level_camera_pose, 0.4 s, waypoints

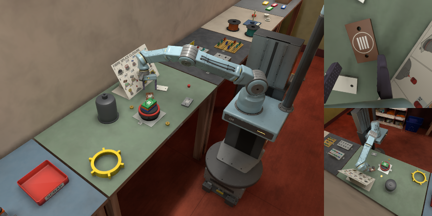R -108 979 1319, 3 94 -34, -100 1 -8, 64. Camera 1040, 0 66 75, 100 0 0
R473745580503594466400501492064

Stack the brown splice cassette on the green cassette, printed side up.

R473755580503594466400500490064
